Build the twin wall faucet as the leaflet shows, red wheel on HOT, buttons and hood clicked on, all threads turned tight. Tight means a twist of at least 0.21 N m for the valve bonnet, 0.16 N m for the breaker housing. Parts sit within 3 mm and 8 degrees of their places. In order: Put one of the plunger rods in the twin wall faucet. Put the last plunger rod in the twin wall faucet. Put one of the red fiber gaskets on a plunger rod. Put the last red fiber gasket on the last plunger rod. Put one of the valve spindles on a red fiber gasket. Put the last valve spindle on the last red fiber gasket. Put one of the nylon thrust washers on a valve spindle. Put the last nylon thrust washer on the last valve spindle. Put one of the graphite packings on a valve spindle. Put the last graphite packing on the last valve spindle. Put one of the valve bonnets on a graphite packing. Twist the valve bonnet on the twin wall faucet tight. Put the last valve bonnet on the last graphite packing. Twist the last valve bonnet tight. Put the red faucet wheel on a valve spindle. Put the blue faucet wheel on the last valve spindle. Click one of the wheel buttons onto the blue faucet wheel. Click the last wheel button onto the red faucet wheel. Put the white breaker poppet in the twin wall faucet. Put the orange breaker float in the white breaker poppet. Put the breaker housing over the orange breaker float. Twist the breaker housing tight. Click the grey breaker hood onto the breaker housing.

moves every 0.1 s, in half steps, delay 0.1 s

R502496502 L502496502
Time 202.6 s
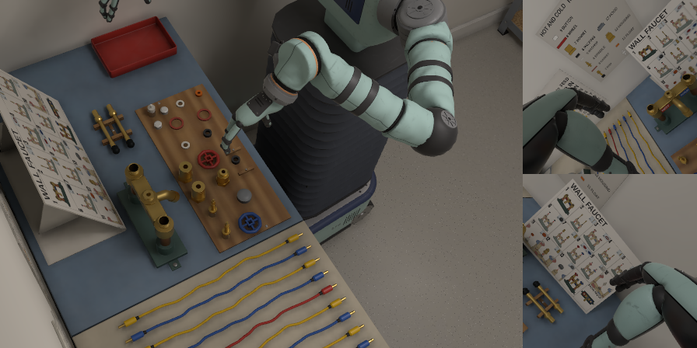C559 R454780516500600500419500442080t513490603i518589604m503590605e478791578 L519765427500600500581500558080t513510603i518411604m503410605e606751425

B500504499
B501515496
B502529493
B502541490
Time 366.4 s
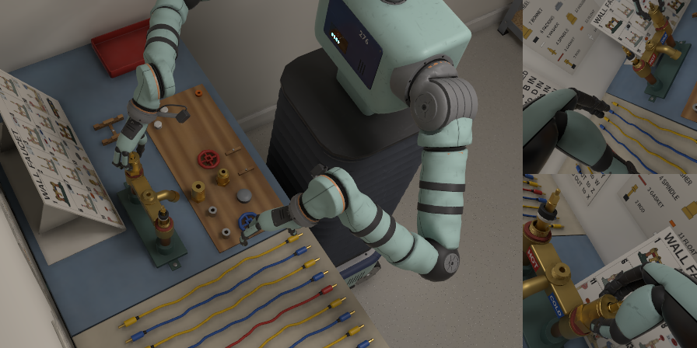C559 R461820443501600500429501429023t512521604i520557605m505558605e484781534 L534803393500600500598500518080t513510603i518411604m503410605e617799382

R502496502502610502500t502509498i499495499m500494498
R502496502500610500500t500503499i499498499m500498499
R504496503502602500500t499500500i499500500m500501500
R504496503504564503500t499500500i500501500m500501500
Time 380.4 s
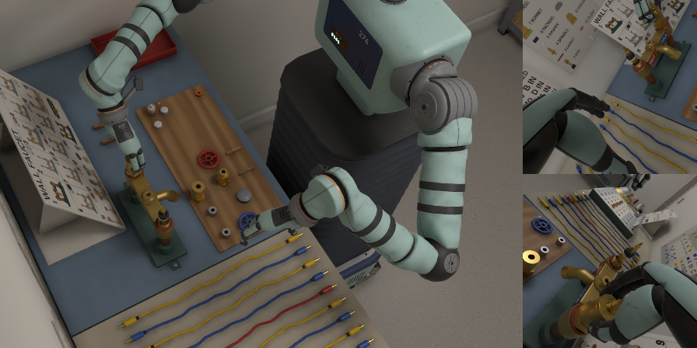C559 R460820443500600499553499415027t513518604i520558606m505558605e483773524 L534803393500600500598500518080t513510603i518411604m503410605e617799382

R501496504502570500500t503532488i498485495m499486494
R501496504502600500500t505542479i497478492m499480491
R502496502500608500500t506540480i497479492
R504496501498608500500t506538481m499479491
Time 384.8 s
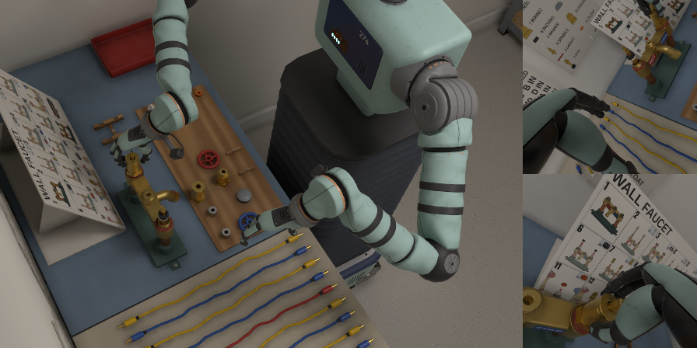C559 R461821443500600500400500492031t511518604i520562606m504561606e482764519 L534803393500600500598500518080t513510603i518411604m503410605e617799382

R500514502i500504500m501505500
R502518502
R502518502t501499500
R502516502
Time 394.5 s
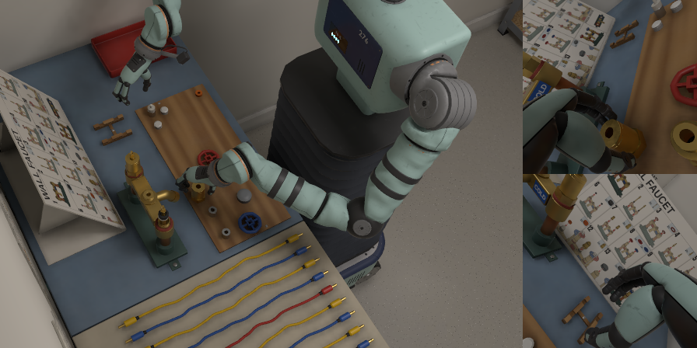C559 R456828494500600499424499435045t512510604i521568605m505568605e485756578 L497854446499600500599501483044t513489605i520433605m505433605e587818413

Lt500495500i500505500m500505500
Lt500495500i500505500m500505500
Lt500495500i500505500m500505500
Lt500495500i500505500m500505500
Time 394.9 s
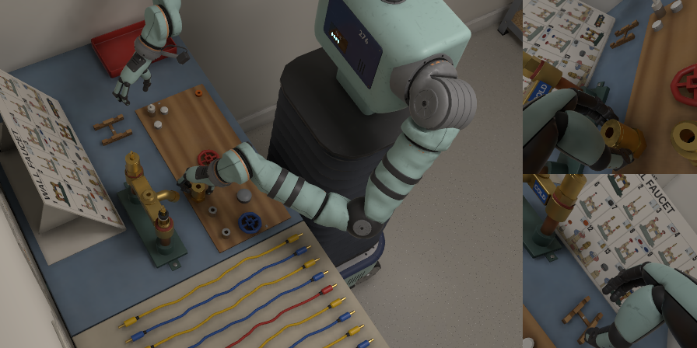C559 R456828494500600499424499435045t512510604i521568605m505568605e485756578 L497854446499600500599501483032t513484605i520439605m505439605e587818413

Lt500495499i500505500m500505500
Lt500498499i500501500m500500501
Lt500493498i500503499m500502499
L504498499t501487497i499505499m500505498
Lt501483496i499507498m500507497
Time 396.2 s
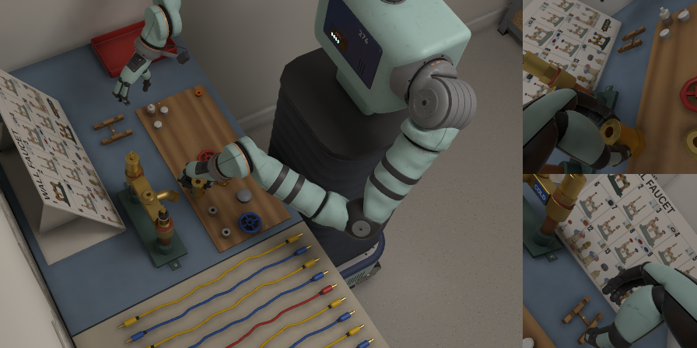C559 R456828494500600499424499435045t512510604i521568605m505568605e485756578 L496845445499600500599501485025t513480604i520442605m506442605e586817412

L489406470500492500500
L484408461500492500500
L479412454500494500500
L476416448498492498500
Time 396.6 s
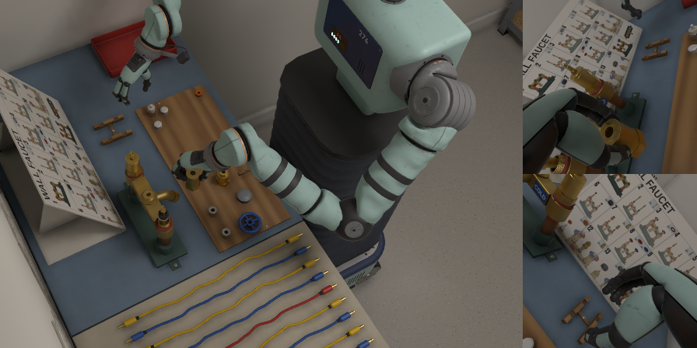C559 R456828494500600499424499435045t512510604i521568605m505568605e485756578 L493825438499600501599501490025t513480604i520442605m506443605e579811408

L476418446500492500500
L475422443500494500500
L474426437500492500500
L472440437500492502500
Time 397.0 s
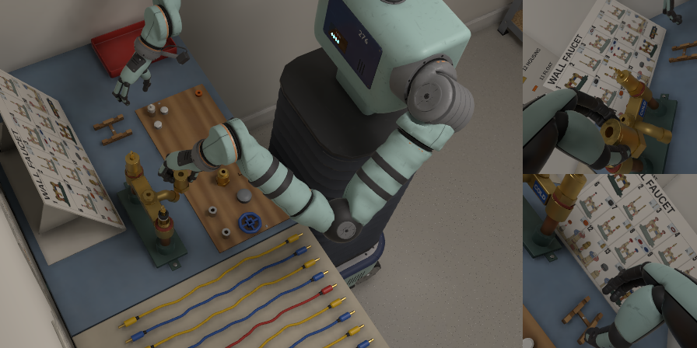C559 R456828494500600499424499435045t512510604i521568605m505568605e485756578 L487808426500600501600500495025t513480604i520442605m506442605e570800402

L474462437498494502500
L478480450498496500500
L487492468500496500500
L495496481
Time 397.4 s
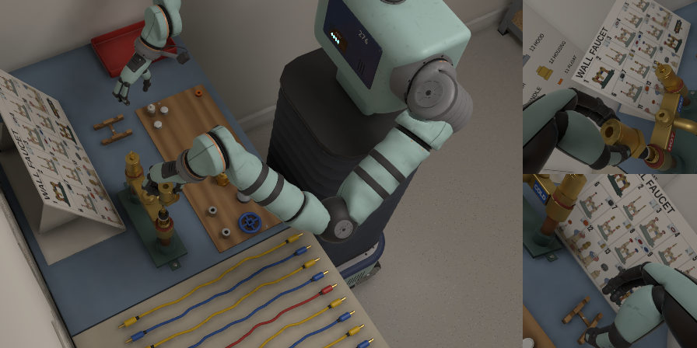C559 R456828494500600499424500435045t512510604i521568605m505568605e485756578 L481799413500600500600500500025t513480604i520442605m506442605e566792398

R504496501 Lt502485496m499507497
hold
hold
hold
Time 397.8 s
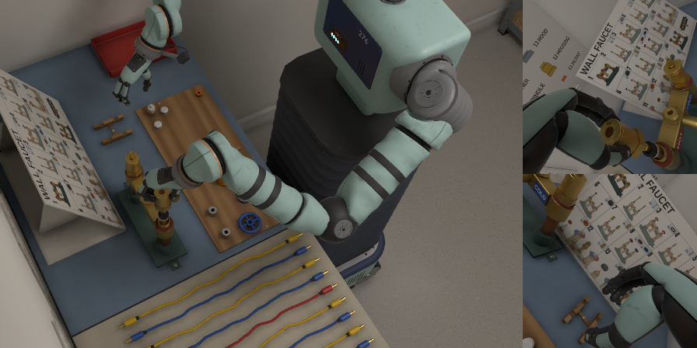C559 R457828494500600499424499435045t512510604i521568605m505568605e485756578 L480799411500600500600500501024t513480604i520442605m505443605e566791397

L502506498502500502500
L502514498506500501500
L502518500
L502524500
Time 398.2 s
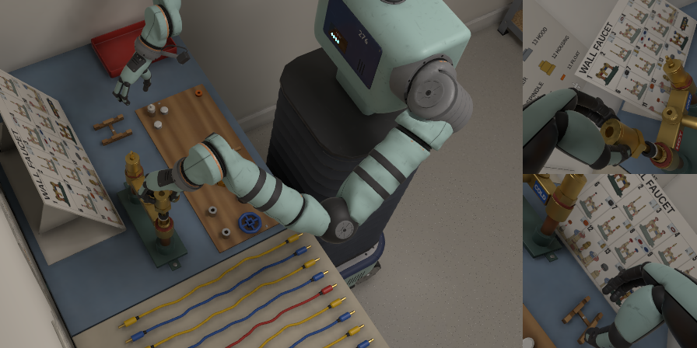C559 R457828494500600499424500435045t512510604i521568605m505568605e485756578 L480801411499600502600501501024t513480604i520442605m505443605e567793398

L504526501
L504526501e506518511
L504526501
L502526500
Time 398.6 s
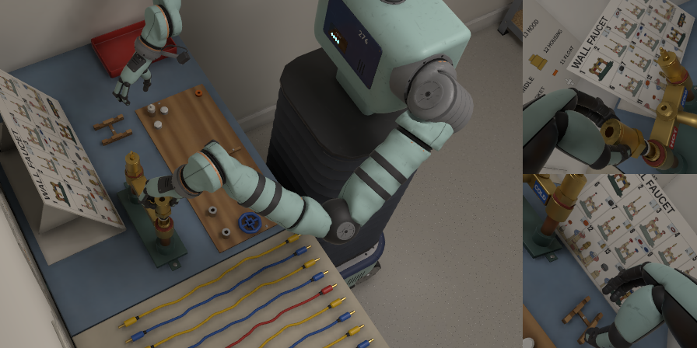C559 R457828494500600499424500435045t512510604i521568605m505568605e485756578 L480808411500600503600500501024t513480604i520442605m505443605e568796399

L502526500
L504526501
L504526501
L502526500
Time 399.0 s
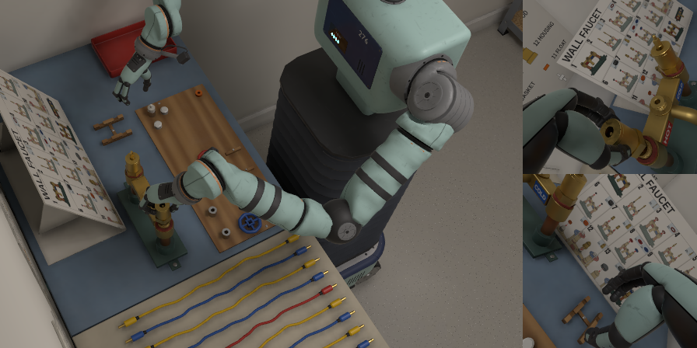C559 R457828494500600499424500435045t512510604i521568605m505568605e485756578 L479814411500600503600500501024t513480604i520442605m505443605e570799400

L502522500
L504516501
L504510501
L502502500
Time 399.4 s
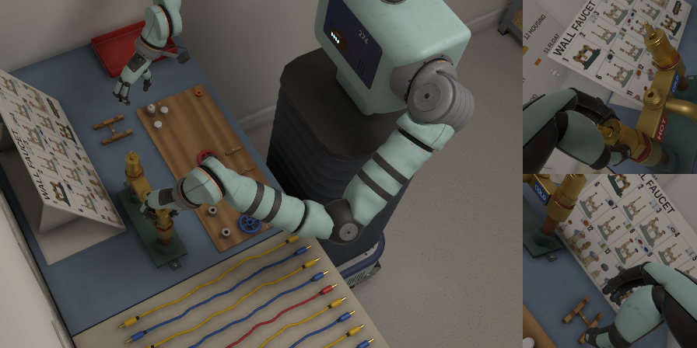C559 R457828494500600499424499435045t512510604i521568605m505568605e485756578 L480820411500600503600500501024t513480604i520442605m505443604e572801401

hold
hold
L502498500496500499500t502476492i498513496m500510496
L502496500494508501500t504465485i497518494m500516494
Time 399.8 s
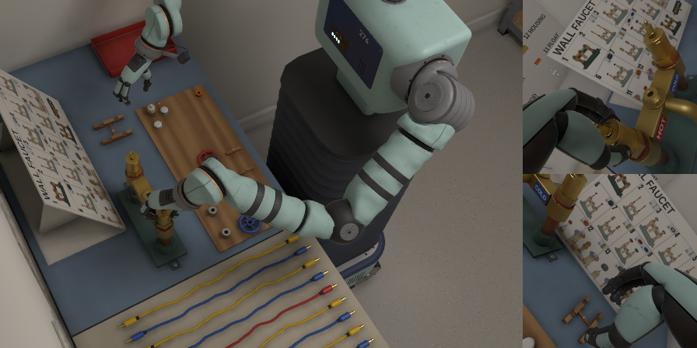C559 R457828494500600499424499435045t512510604i521568605m505568605e485756578 L480820411500600502600500501024t513480604i520442605m505443604e572801401

L502496500496548501500i497519493m500516493
L502496500498588500500e484470483
L502496498500604498500t503467486i498517494m500515494
L502498498500610498500t502476492i499512496m500511496
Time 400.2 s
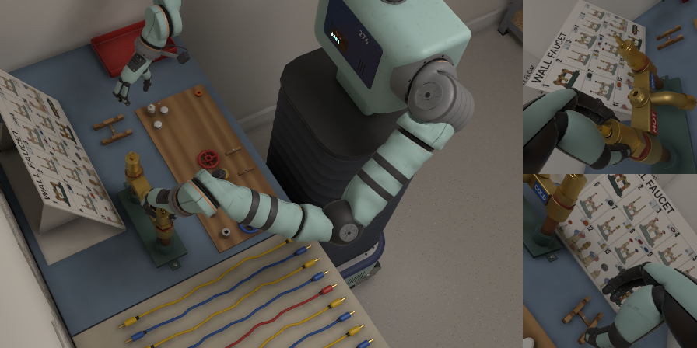C559 R457828494500600499424499435045t512510604i521568605m505568605e485756578 L480820411500600499590500457023t514479604i519443605m505444604e570798399

L502498498500610500500t500492498i500504499m500504499
L504496499502602500500t500501500i499500500m499500500
L504496501502564500500t499501500i499499500m500499500
L504496501500514500500t499502500i499499500m500498500
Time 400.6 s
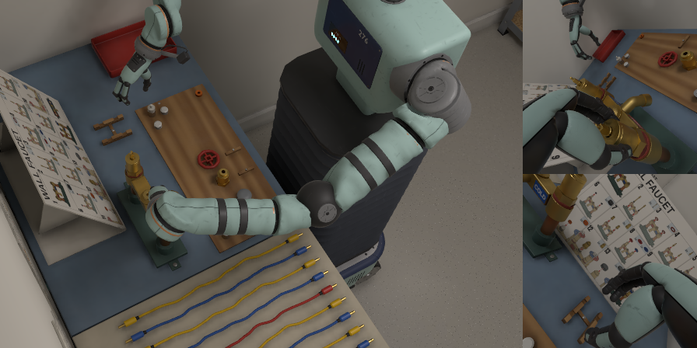C559 R456828494500600499424500435045t512510604i521568605m505568605e485756578 L479820411500600500535501406026t514481604i520441605m504442605e557784402

L506498499498456500500t499502500i500498500m500497500
L507498497498412500500t500503500i500497500m500497500e565568474
L506496499500394502500
L504496501502390502500t500501500
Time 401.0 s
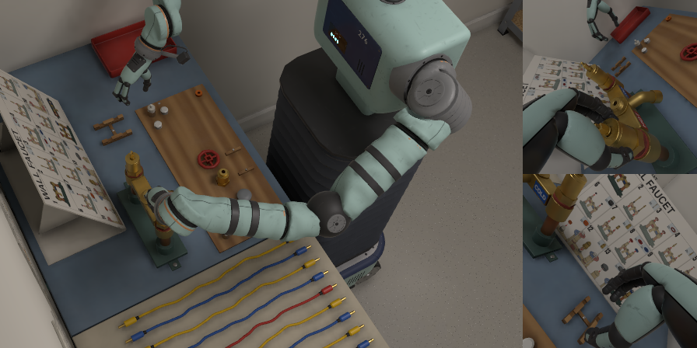C559 R457828494500600499424499435045t512510604i521568605m505568605e485756578 L480820410501600499570499428032t514484605i519438605m505439605e563790399

L502498502502392502500e538542504
L500498502500392502500t500501500i500501500
L502498502500392502500t499500500
L502498500500392502500i501501500m500499500e479528553
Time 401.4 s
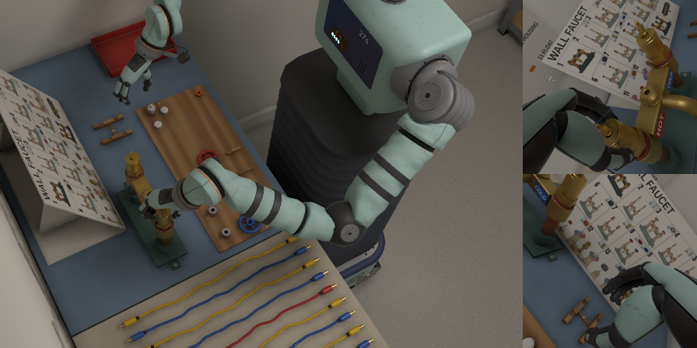C559 R457828494500600499424500435045t512510604i521568605m505568605e485756578 L480820411500600500600500504033t514485605i519438605m505439605e572799399

L502496500500390500500t499499500i501500500
L504498503500390500500t500497500i501502500m501502500e452496557
L504498503498390498500t500495500i500505500m501504500e445470540
L502496498496398497500t500495500e441468553
